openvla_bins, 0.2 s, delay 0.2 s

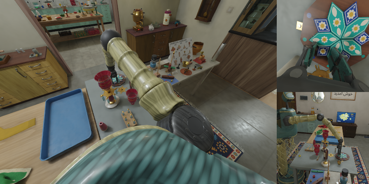R -289 -132 1132, 0 65 76, 87 -38 32, 46. Base. Head -48 49. Camera 816, 0 -65 -76

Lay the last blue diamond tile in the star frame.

128 114 119 128 128 128 249 128 128 128 128 128
